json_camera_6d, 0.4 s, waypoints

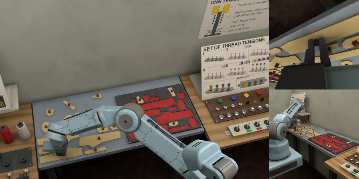R -332 298 1441, -5 62 78, -100 0 -7, 10. Base. Camera 1343, 5 -63 -78
{"arm": {"position": [-0.332, 0.298, 1.441], "rotation": [0.039, 0.782, -0.622, -0.998, -0.003, -0.067], "gripper": 0.010}, "base": [0.000, 0.000, 0.000]}

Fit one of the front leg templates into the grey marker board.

{"arm": {"position": [-0.326, 0.282, 1.421], "rotation": [0.039, 0.778, -0.628, -0.998, -0.001, -0.064], "gripper": 0.000}, "base": [0.000, 0.000, 0.000]}
